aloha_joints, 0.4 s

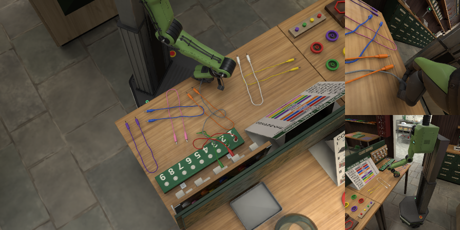R joints 5 -1 65 -108 169, 282 -172 822, -2 12 -99, -99 -15 0, 0, tips 19 35 105, 19 56 107, 6 45 63, -10 43 56. Torso joints 933. Base. Camera 596 -936 2512, -20 30 -93, 90 43 -6
[0.088, -0.010, 1.142, -1.886, 2.954, 0.00, 0.019, 0.035, 0.105, 0.019, 0.056, 0.107, 0.006, 0.045, 0.063, -0.010, 0.043, 0.056, 0.933, 0.000, 0.000, 0.000]

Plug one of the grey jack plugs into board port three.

[0.075, -0.011, 1.195, -1.926, 2.953, 0.00, 0.019, 0.040, 0.103, 0.021, 0.047, 0.102, 0.006, 0.046, 0.062, -0.010, 0.044, 0.055, 0.933, 0.000, 0.000, 0.000]
